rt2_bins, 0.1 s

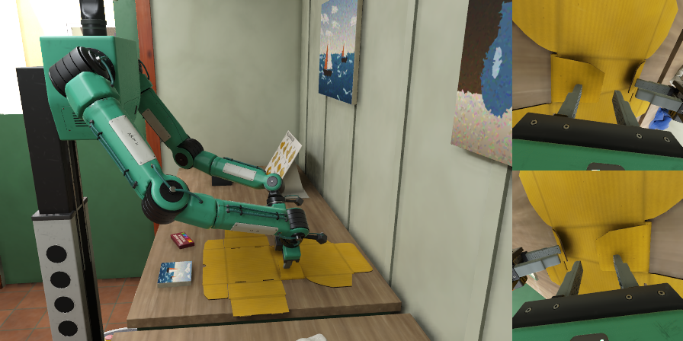R 629 -197 48, -2 59 -80, 3 -80 -60, 50. L 630 -76 47, 2 -58 -81, 2 -81 58, 50. Base. Camera 434 -1350 668, 9 96 -27, 100 -9 -1

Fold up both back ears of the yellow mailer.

0 127 128 127 128 128 128 138 128 128 126 128 128 128 139 128 128 128
